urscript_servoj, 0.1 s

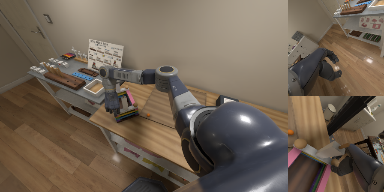R joints 21 82 -92 52 111 -98 -134, 519 -125 120, 17 8 -98, -95 28 -14, 22, tips 15 27 124, 24 63 126, 7 66 126, -10 40 65, -21 39 59. L joints 87 55 -49 118 57 -102 12, 386 411 250, 0 0 -100, -99 -17 0, 32, tips 15 -23 124, 23 -70 125, 7 -70 125, -10 -40 66, -22 -39 59. Torso joints 614. Base. Head -34 46. Camera 100 -44 656, 57 -39 -72, -56 -83 0
servoj([0.3618, 1.4382, -1.6142, 0.9138, 1.9383, -1.7178, -2.3357]) # right
rq_move(196) # right
set_thumb([0.015, 0.027, 0.124]) # right
set_index([0.024, 0.063, 0.126]) # right
set_middle([0.007, 0.066, 0.126]) # right
set_ring([-0.010, 0.040, 0.065]) # right
set_little([-0.021, 0.039, 0.059]) # right
servoj([1.5245, 0.9576, -0.8625, 2.0598, 0.9954, -1.7726, 0.2039]) # left
rq_move(171) # left
set_thumb([0.015, -0.023, 0.124]) # left
set_index([0.023, -0.070, 0.125]) # left
set_middle([0.007, -0.070, 0.125]) # left
set_ring([-0.010, -0.040, 0.066]) # left
set_little([-0.022, -0.039, 0.059]) # left
set_torso([0.614])
set_base([0.000, 0.000, 0.0000])
set_head([-0.6001, 0.8044])

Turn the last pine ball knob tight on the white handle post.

servoj([0.4493, 1.4312, -1.6084, 1.0107, 1.9748, -1.5908, -2.0672]) # right
rq_move(238) # right
set_thumb([0.016, 0.040, 0.121]) # right
set_index([0.023, 0.056, 0.124]) # right
set_middle([0.006, 0.060, 0.124]) # right
set_ring([-0.010, 0.040, 0.063]) # right
set_little([-0.020, 0.040, 0.056]) # right
servoj([1.5240, 0.9596, -0.8606, 2.0613, 0.9973, -1.7746, 0.2057]) # left
rq_move(169) # left
set_middle([0.006, -0.071, 0.125]) # left
set_little([-0.021, -0.039, 0.058]) # left
set_base([0.000, 0.000, -0.0002])
